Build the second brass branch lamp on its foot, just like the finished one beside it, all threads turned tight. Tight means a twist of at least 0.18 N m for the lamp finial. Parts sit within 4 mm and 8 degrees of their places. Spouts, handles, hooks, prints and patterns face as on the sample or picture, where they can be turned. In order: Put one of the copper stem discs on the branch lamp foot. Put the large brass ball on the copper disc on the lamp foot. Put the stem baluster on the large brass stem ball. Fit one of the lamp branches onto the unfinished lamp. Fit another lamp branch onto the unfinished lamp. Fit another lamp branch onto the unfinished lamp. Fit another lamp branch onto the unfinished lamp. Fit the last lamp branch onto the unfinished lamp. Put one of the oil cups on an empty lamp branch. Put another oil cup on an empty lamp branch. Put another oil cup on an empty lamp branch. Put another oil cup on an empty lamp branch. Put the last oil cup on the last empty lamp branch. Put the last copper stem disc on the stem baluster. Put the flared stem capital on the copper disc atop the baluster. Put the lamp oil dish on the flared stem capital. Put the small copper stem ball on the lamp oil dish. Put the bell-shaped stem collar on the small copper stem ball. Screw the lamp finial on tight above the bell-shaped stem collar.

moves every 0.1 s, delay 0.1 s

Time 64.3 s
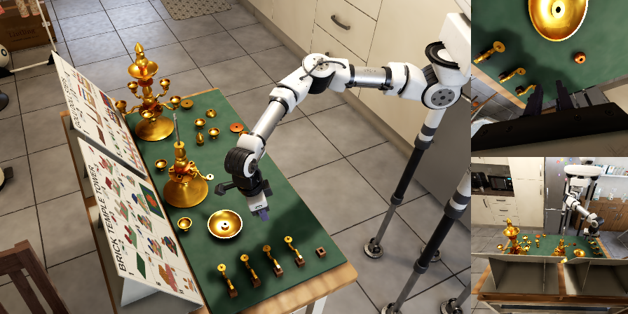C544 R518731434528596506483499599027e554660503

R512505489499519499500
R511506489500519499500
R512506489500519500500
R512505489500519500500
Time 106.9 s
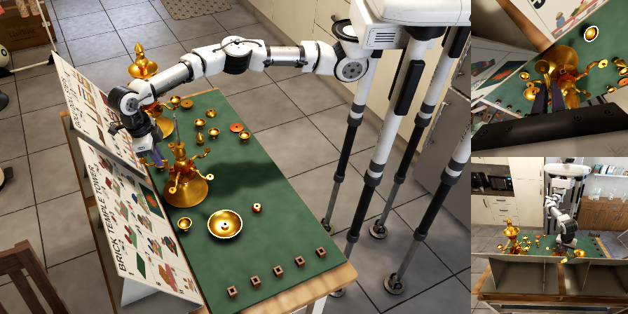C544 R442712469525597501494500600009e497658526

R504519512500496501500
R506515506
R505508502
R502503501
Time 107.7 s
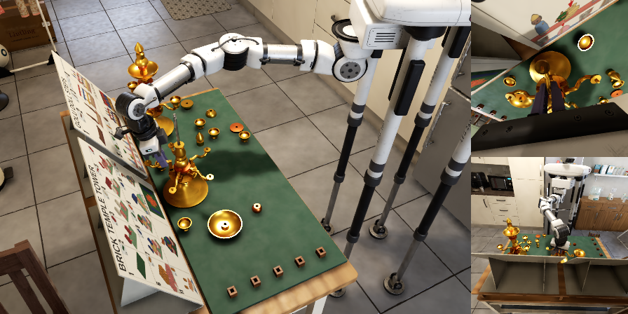C544 R443722476525597503488500599009e496661536

R500508499
R500508499
R500509500
R500509500
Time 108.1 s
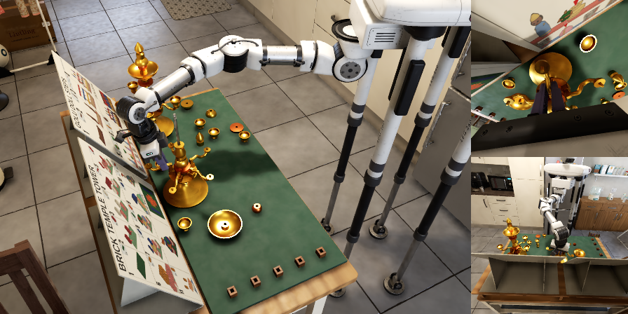C544 R443725476525597503488500599009e495663535

R500506500
hold
hold
R500501499500500500514
hold
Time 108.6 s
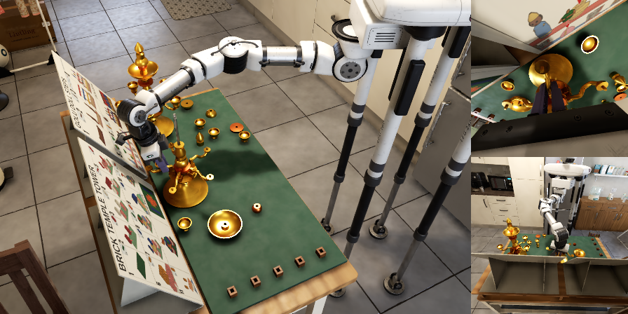C544 R443727476525597503488500599009e495664535

hold
R500500500
R500500500
R500500500500500500500
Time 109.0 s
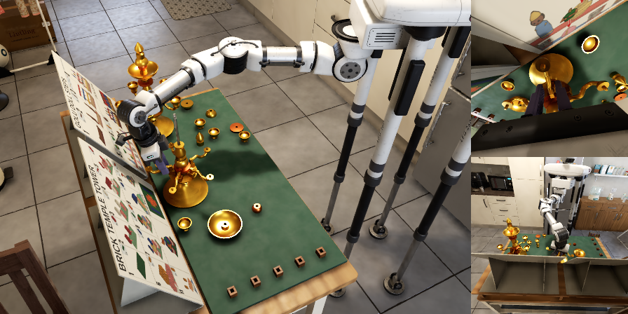C544 R443727476525597503487500599023e495664535

R500500500
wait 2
R496491500
R492481501500499501537
R488472511500496503500
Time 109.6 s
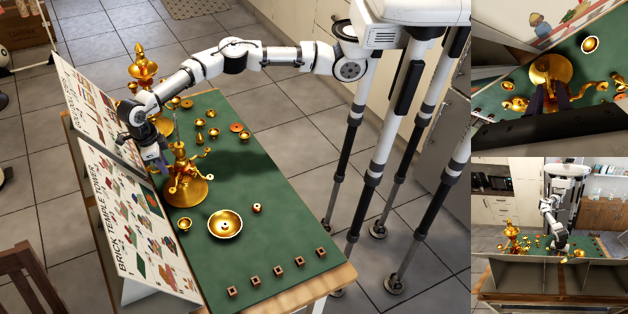C544 R443726476525597503487500599023e495664535

R488469524499492505500
R492473538498488508500
R499481546498486510500
R508490550497485510500
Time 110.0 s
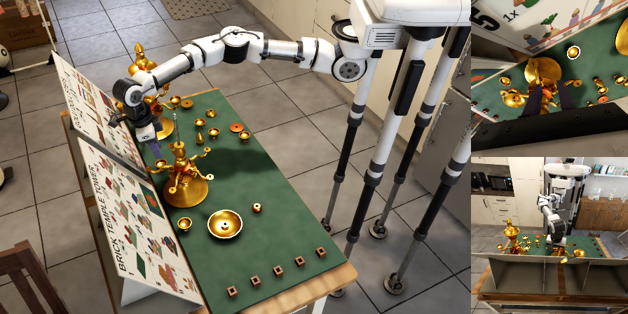C544 R438713487515599504474500597044e497654549

R516496548496485510500
R525500545496485509500
R532501540495485509500
R536503536495485509500
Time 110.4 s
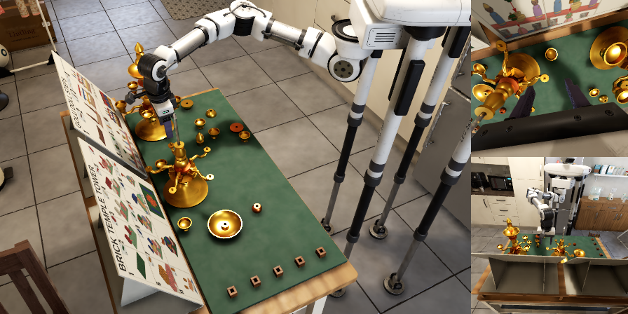C544 R446711507499600500453499588060e508649579

R538506533494484508500
R540512528494484508500
R541519524493485508500
R542524519493485507500
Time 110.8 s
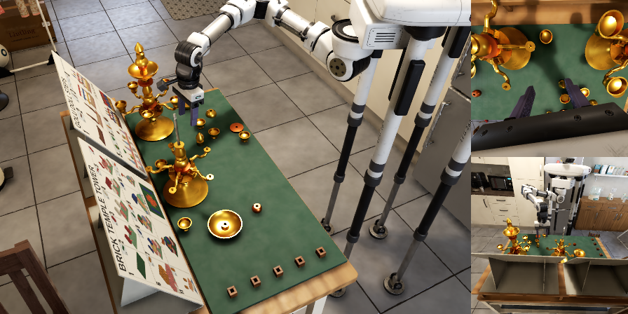C544 R460714520488599492436499577060e521650597

R542527517492485506500
R542528515492485506500
R542528515492485506500
R542528515491485505500
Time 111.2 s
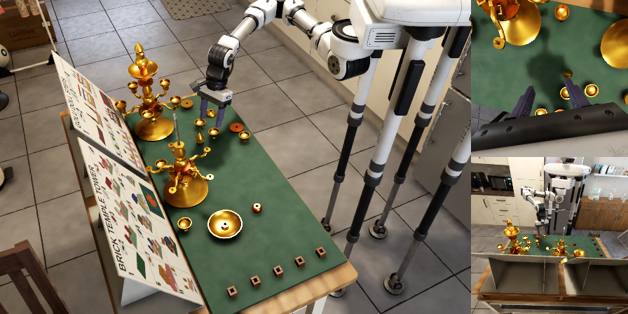C544 R478725528481596477421499561060e541660615

R541528515491485505500
R540526514491486504500
R537524512492487503500
R528518510494490502500
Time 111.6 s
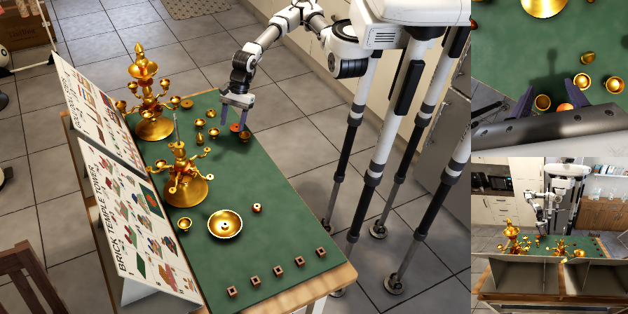C544 R497738535481589459409499541060e571676627

R519513507496493502500
R510507503
hold
R500500500500500499500
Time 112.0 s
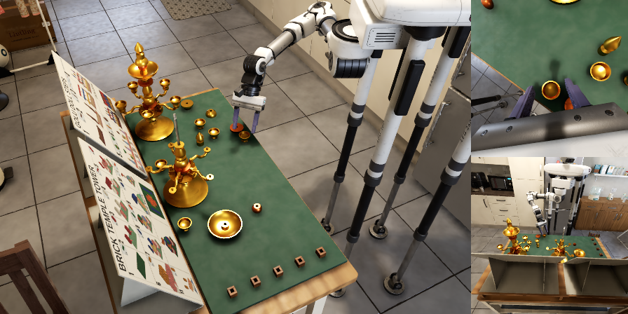C544 R504743537483587453406499533060e579679627

hold
hold
R500506501
R500512501
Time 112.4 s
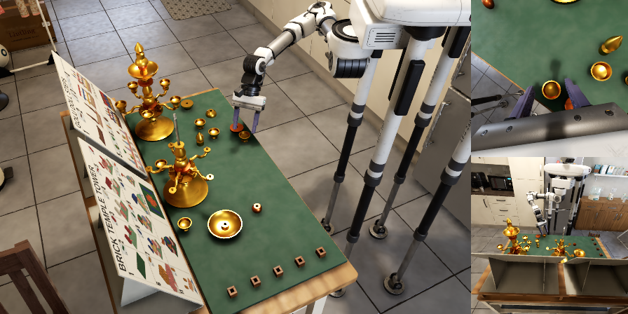C544 R504743538483587453405499533060e579679627

R500516500e501512499
R500518500
R500515501
R500511501500500500460
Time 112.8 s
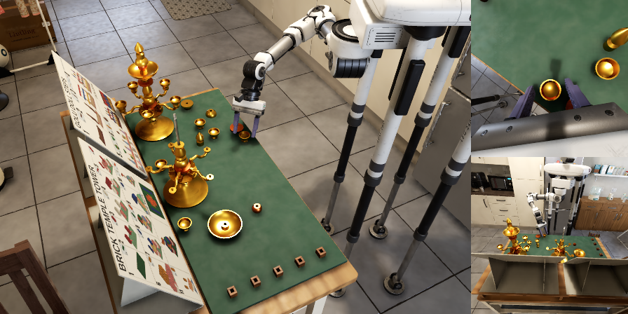C544 R504749538483587453406500533060e579683627

R500506500500500500460
R500503500500500500460
R500501500
R500500500500500500460
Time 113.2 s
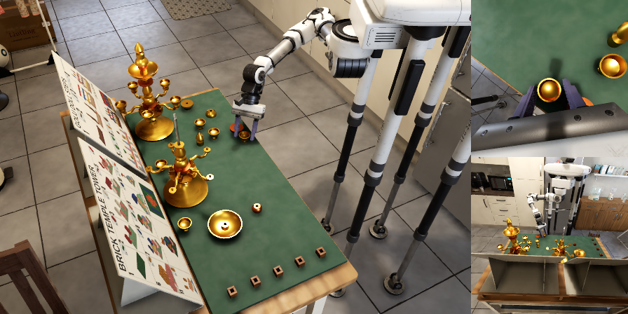C544 R504752538483587453405500533040e579685627

R500500500500500500490
R500500500500500500490
R500500500500500500490
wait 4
R500491499
R498480497
R494469491500503500500
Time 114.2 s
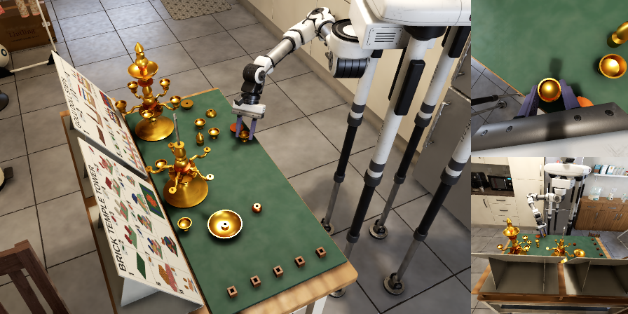C544 R504751538483587453406499533040e579684627

R487463483500505500500
R481463474500508500500
R476466467500510500500
R474468465500511500500
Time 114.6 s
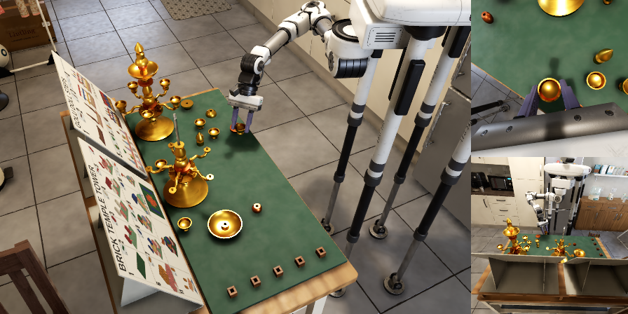C544 R498735529479587455409500541040e564675625

R474468465500511500500
R475468465499511501500
R475468464499510501500
R473472463500511500500
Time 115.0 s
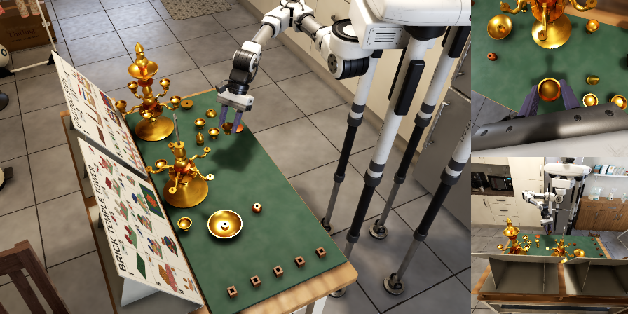C544 R488722516473587458416499553040e548670620

R472478462500511500500
R474489464500510501500
R478499469500508501500
R485508480500505500500
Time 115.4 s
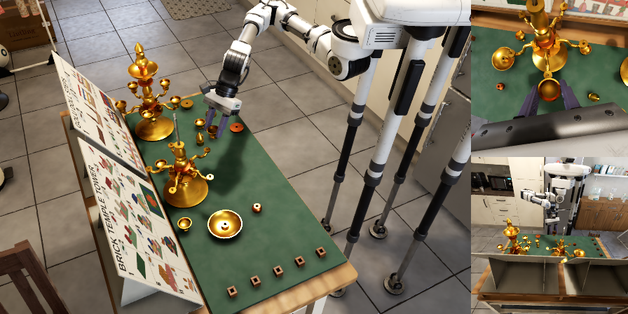C544 R476713498466587463426499567040e525662604

R493513491
R498510497499501500500
hold
hold
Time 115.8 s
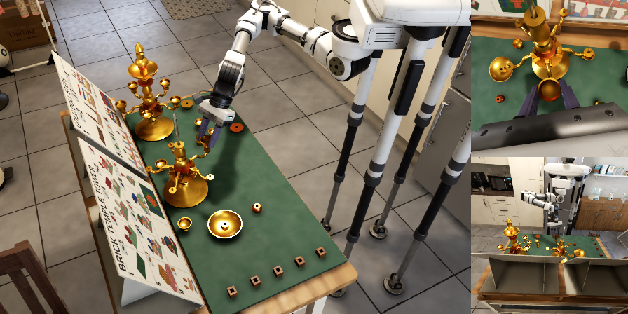C544 R473717494465586464428500570040e522664601

hold
R500503501
R500506501
R499508500
R499508500
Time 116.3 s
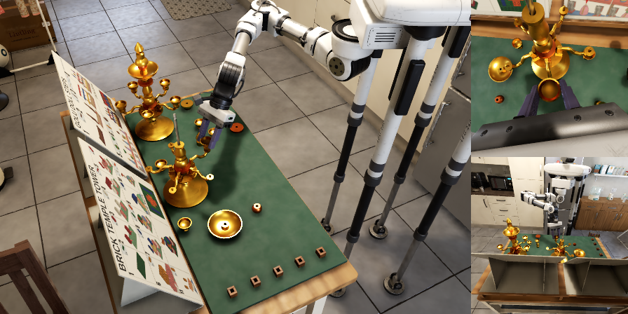C544 R473719494465586464428500569040e522665601

R500506500
hold
hold
R500500499500500500517
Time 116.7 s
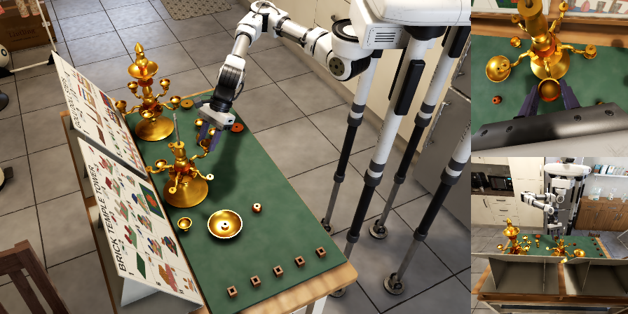C544 R473721494465586464428500570040e522666602

hold
hold
hold
hold
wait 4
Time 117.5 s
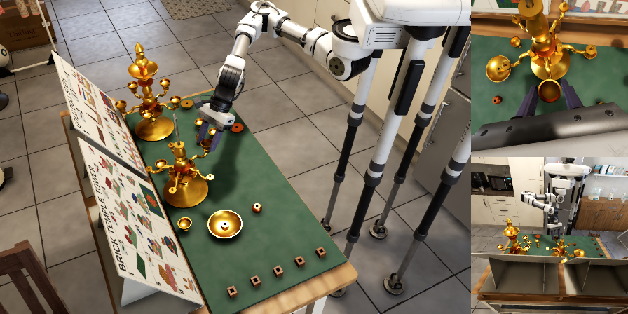C544 R473721494465586464428500569057e522666601

hold
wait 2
R500490501
R500479502500500500503
R501467508
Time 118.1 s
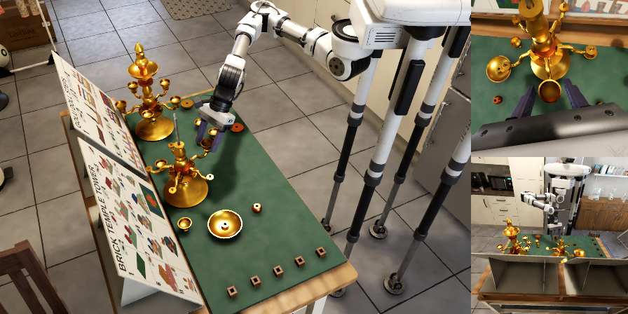C544 R473719494465586464428500569057e522665601

R501462517500501500500
R502476530500502500500
R502497540500502500500
R502517544500502500500
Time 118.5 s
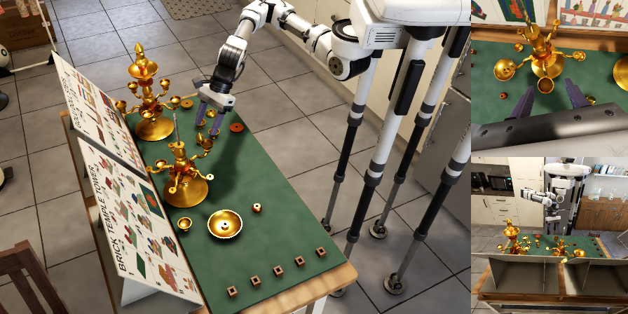C544 R474706503464586465429499571060e532660610

R502530543500502500500
R503536542500502500500
R503537541501502500500
R502537540501502500500
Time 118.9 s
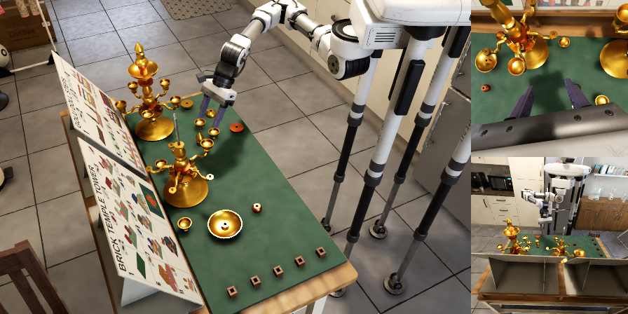C544 R474719522463586466431499573060e547669619

R502538538500502500500
R502538535500502500500
R502536531
R501528523500501500500
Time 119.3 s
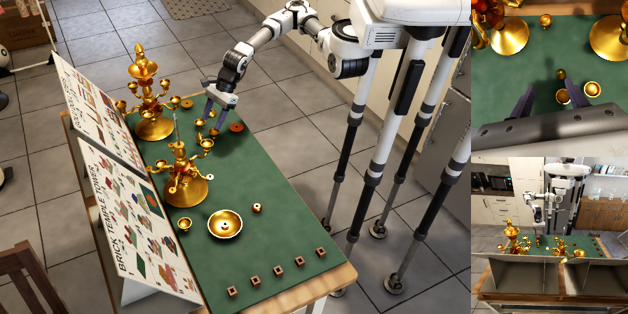C544 R475733536462586467433499574060e557676623

R501519516
R501510507500501500500
hold
R500500500
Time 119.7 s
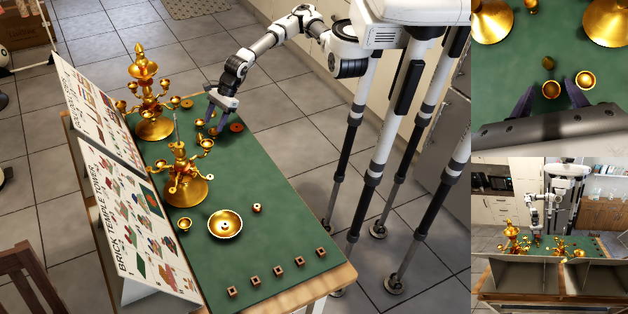C544 R475742543462586467434499575060e563680625

hold
R500501500
R500506500
R500511500
R500516500
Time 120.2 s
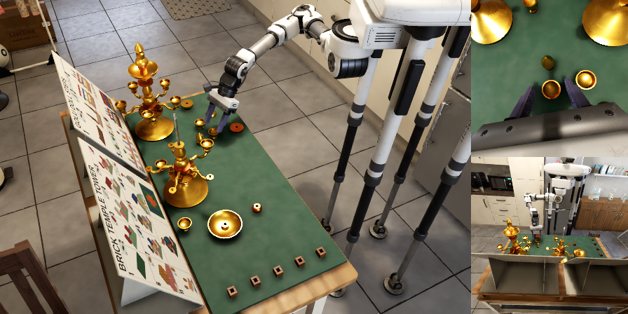C544 R475743543461586467434499575060e563681625

R500518500
R500515500
R500511500500500500460
R500506500500500500460
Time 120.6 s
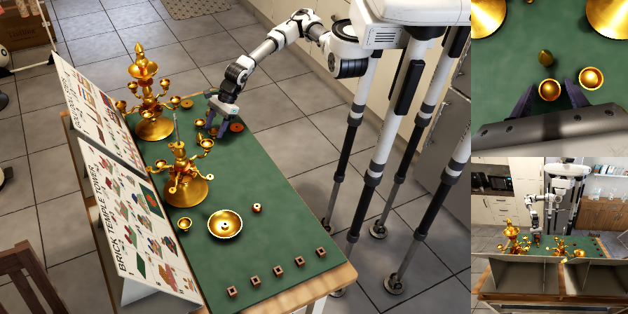C544 R475750543462586467434499575060e563684624

R500503500500500500460
R500501500500500500460
R500500500500500500490
R500500500500500499490
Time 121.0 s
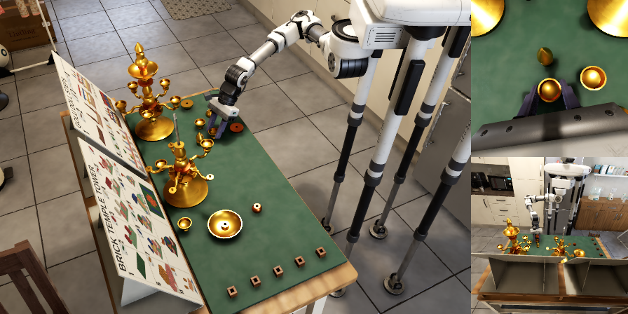C544 R475752543461586467434499575041e563686624

R500500500500500499490
hold
hold
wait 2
R500491500
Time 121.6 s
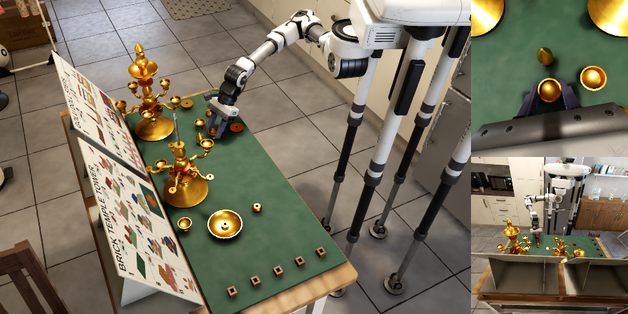C544 R475752543462587467434500575041e563685624

R498480498
R493469491
R487463482500499500500
R481463473501498500500
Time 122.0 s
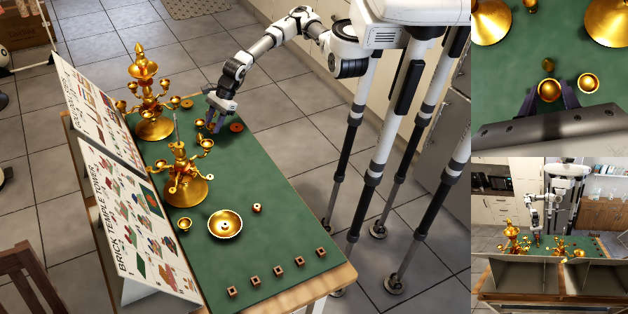C544 R473740539462587467434500575041e558679623

R476466468500498501500
R474467465500498501500
R474467465500498500500
R474467464500498500500
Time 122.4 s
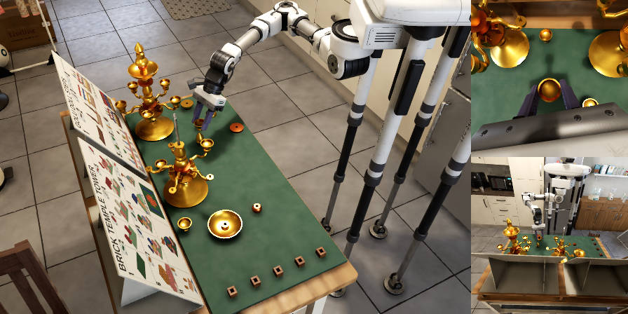C544 R462725525463587466432499573041e540672616

R473469465500498500500
R472472463499497501500
R472477462
R474489464500498500500
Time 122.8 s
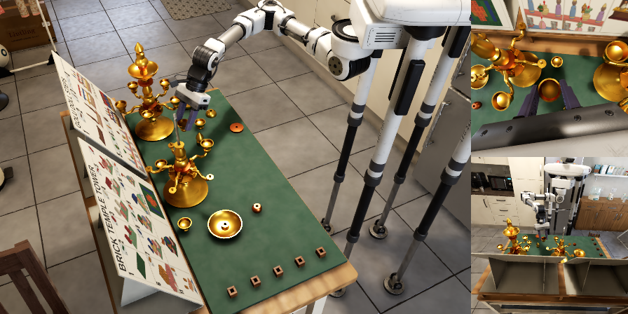C544 R452715511464586465429500571041e528667607

R477499469
R485509480500499501500
R493513491
R498510498
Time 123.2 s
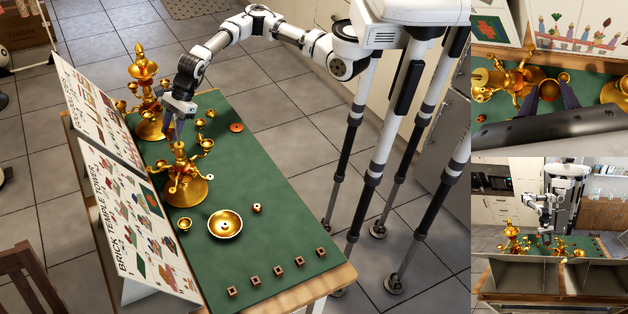C544 R444715500465587464428499569041e517666596

hold
hold
hold
R500503500
R500506500
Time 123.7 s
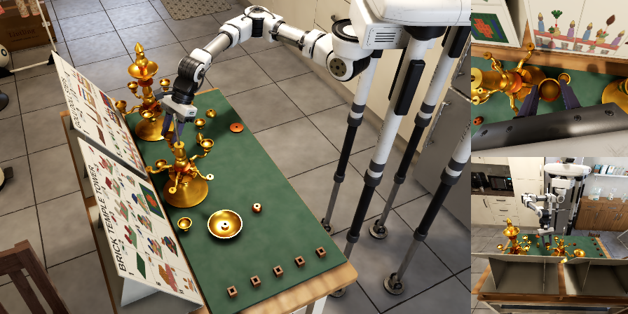C544 R444717499464586464428499569041e516668596

R500509500
R500509500
hold
R500502500
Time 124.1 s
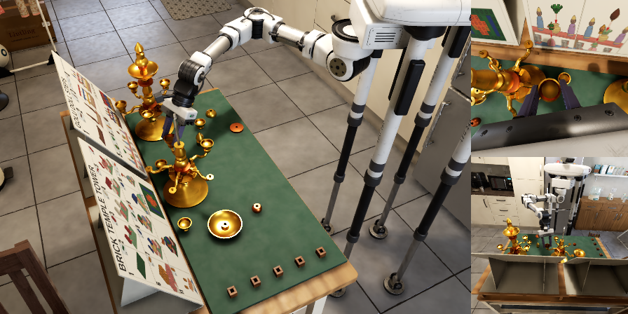C544 R444720499464586464428499569041e516669596

hold
hold
R500500499500500499516
hold
hold
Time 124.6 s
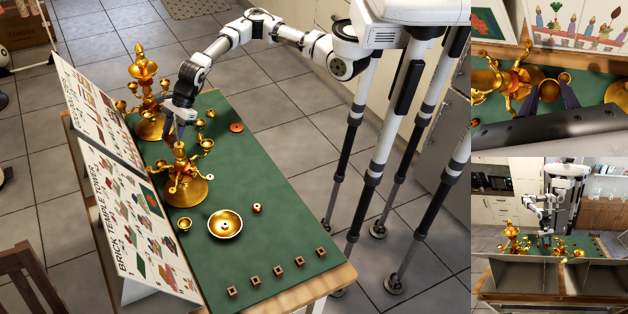C544 R444720499465586464428500570041e516669595

R500500500
hold
hold
hold
hold
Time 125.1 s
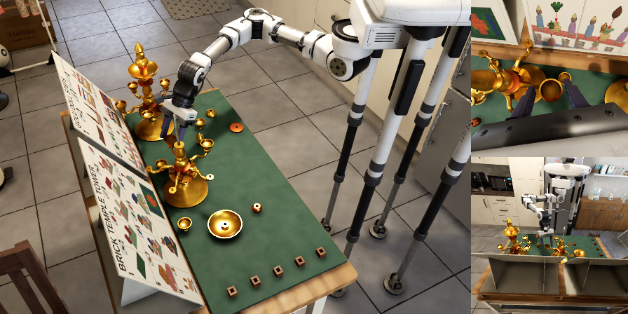C544 R444720499465586464428500569057e516669595

R500490500
R502479501500501500504
R511468506501505499500
R521465511502510498500
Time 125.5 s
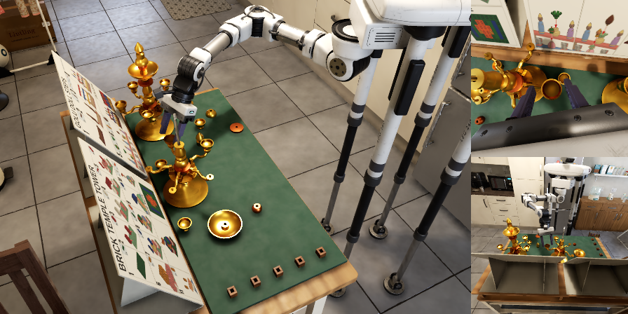C544 R444715500465587465429500571057e516667596

R528472519503514497500
R530485527503517496500e519482516
R525505535503519496500
R519522541503519496500
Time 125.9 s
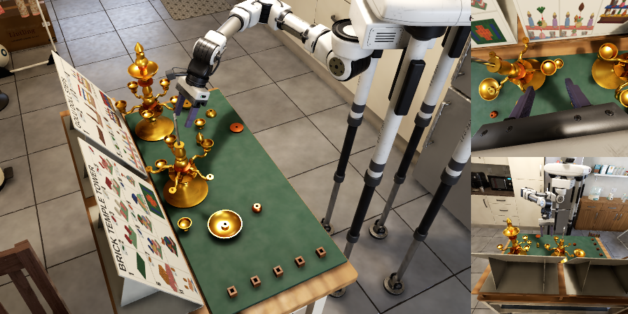C544 R457706511461590478449499586061e525656603

R516531544502518495500
R515533545502518495500
R513534546502519495500
R510534545501519494500
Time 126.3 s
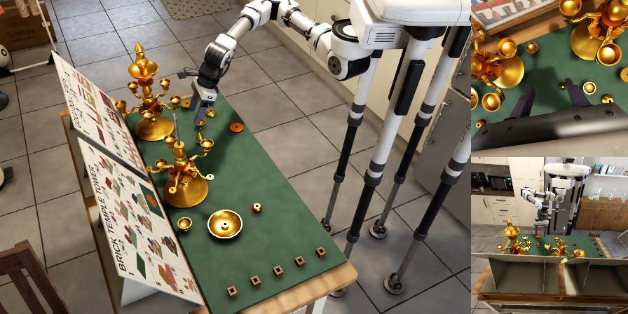C544 R463720531463593491475499597061e535659612

R506535545501519494500
R502536544501518495500
R498535541500518495500
R495532537500517495500
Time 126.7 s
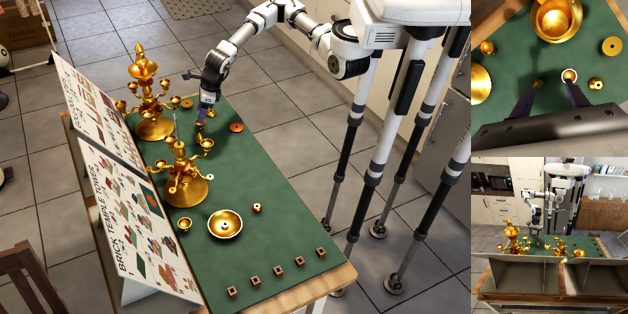C544 R464733547469595500498500600061e540663616

R494525528500513496500
R495517519500508498500
R497508509
R499502503
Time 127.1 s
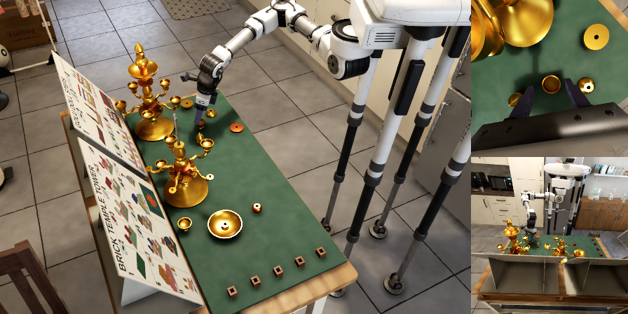C544 R462743558474596504515500599061e542669617

hold
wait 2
R500506499
R500512499
R500517499500501500500
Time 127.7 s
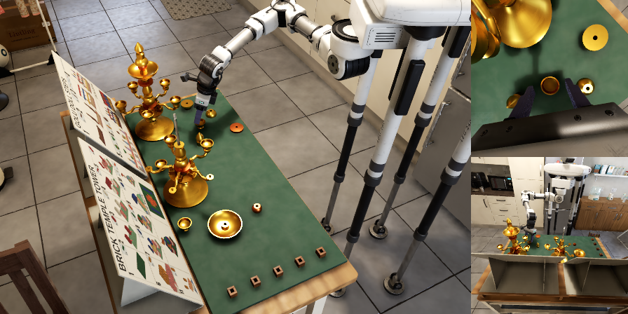C544 R462744558474596504515500599061e542669617

R500517499
R500515500
R500511500500500500460
R500507500500500500460
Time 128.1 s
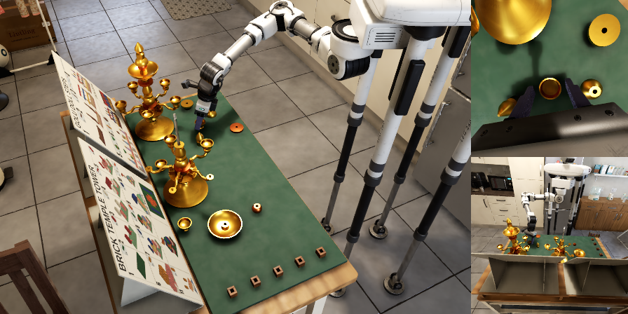C544 R462751558474596504516500599061e541674616

R500503500500500500460
hold
R500500500500500500460
R500500500500500500460
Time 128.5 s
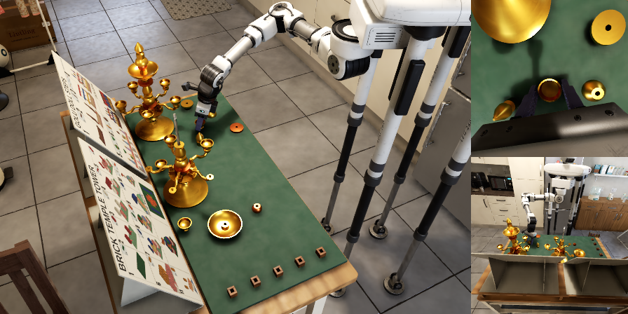C544 R462752558474596504516500599040e541674616

hold
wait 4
R500491499
R502480498500499500500
R507468493500498500500
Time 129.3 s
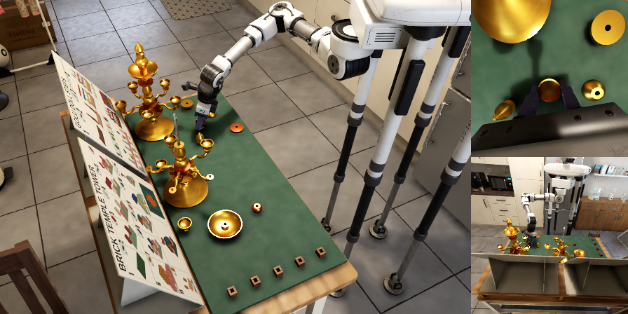C544 R462751558474596504516500599040e541673616

R513460486500498500500
R519459478500497500500
R524462473500495500500
R527464470500494499500
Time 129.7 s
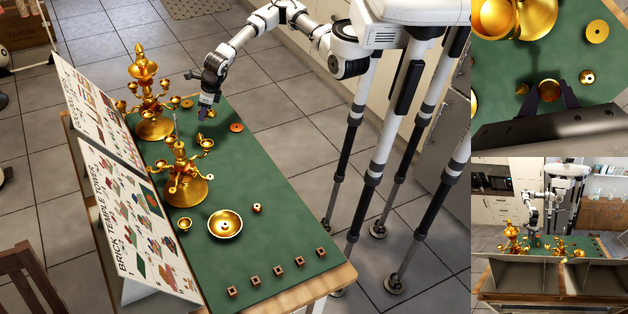C544 R468734550473596503511500599040e543663617

R527464470500494499500
R526463470500495500500
R526464470500495500500
R527464469500495499500
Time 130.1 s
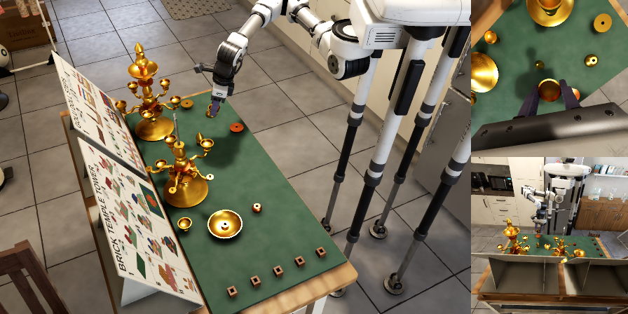C544 R480718538473596501503500600040e542653615

R526465468500495499500
R525468465500494500500
R523473460499494500500
R520480455499494499500
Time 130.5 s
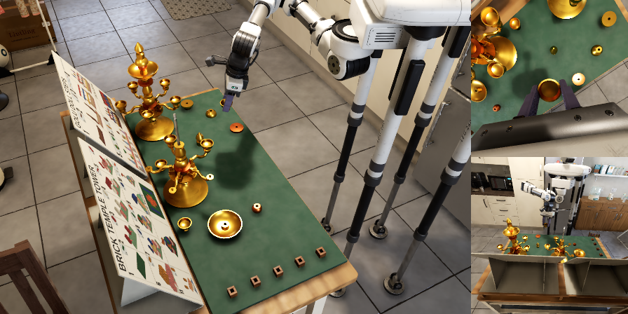C544 R490705526473596500496499600040e538646611

R517486451500494499500
R513492449500494500500e464487461
R510496447500495500500e458501457
R506499446499495500500e457511453
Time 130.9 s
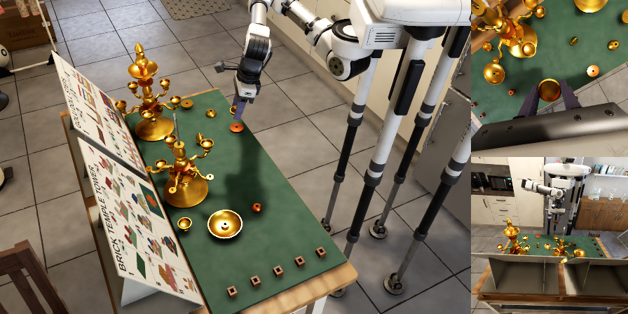C544 R498698503474596497487499599040e520640592

R501500446499494500500e463507451
R494500447500494500500e470500450
R489500447500495500500
R483500448499495500500
